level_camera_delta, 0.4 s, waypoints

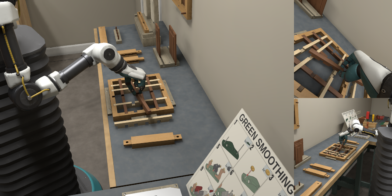R -78 726 1149, 3 100 -4, 95 -2 31, 1, tips 15 36 124, 16 58 125, 7 45 62, -10 43 56, -22 42 51. Base. Camera 797, -3 55 83, 100 5 0

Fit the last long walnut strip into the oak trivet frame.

R501501499500500500499t501512496i502488496m500500500r500500500l500500500 B546596436
